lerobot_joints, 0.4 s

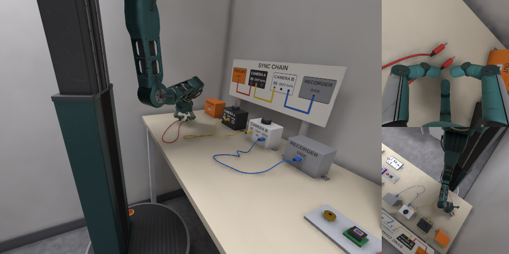R joints -42 -2 101 37 -104 27, 271 316 35, 19 57 -80, 95 10 29, 20, tips 0 -18 136, 16 9 136, -16 9 136. Torso joints 740. Base. Camera 129 -652 377, 16 91 -38, 99 -16 4
{"j1.pos": -41.8, "j2.pos": -1.8, "j3.pos": 101.2, "j4.pos": 37.1, "j5.pos": -103.5, "j6.pos": 27.1, "grip.pos": 14, "thumb_x.pos": 0.0, "thumb_y.pos": -18.1, "thumb_z.pos": 136.5, "index_x.pos": 16.2, "index_y.pos": 9.3, "index_z.pos": 136.5, "middle_x.pos": -16.0, "middle_y.pos": 9.3, "middle_z.pos": 136.3, "t1.pos": 740.2, "forward.pos": 0.0, "left.pos": 0.0, "turn_left.pos": 0.0}

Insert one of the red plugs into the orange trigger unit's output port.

{"j1.pos": -43.5, "j2.pos": 1.2, "j3.pos": 92.9, "j4.pos": 36.5, "j5.pos": -98.2, "j6.pos": 25.2, "grip.pos": 14, "thumb_x.pos": 0.0, "thumb_y.pos": -18.6, "thumb_z.pos": 136.8, "index_x.pos": 16.4, "index_y.pos": 9.5, "index_z.pos": 136.4, "middle_x.pos": -16.3, "middle_y.pos": 9.2, "middle_z.pos": 136.6, "t1.pos": 740.2, "forward.pos": 0.0, "left.pos": 0.0, "turn_left.pos": 0.0}
